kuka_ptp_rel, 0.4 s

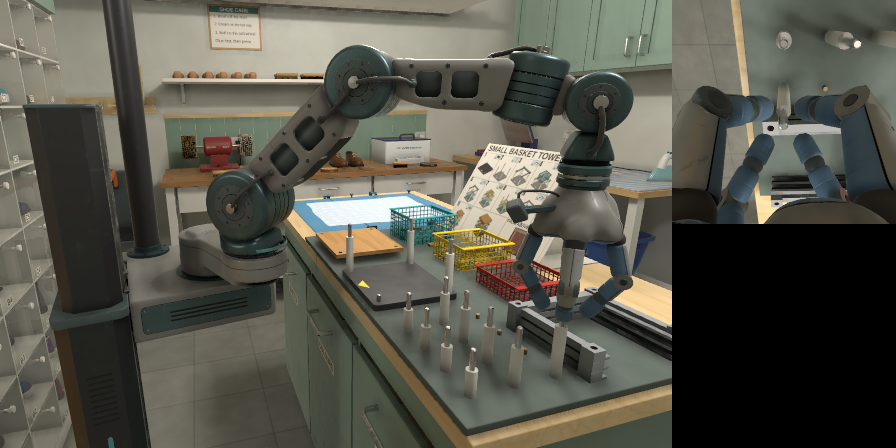R joints 76 -31 39 63 1 78 -83, 433 -506 129, -1 0 -100, 80 60 0, 34, tips 0 -26 158, 26 0 158, 0 27 158, -27 0 157. Torso joints 587. Base. Camera -86 -868 391, 42 87 -26, 90 -43 -1

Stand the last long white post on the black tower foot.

PTP_REL {A1 0.79, A2 -1.01, A3 1.83, A4 3.82, A5 -0.20, A6 -5.66, A7 0.42}
GRIP(20.5)
SET_thumb({thumb_x 0.0, thumb_y 5.9, thumb_z 0.1})
SET_index({index_x -5.4, index_y 0.0, index_z 0.0})
SET_middle({middle_x 0.0, middle_y -5.4, middle_z 0.0})
SET_ring({ring_x 3.4, ring_y 0.0, ring_z 0.0})
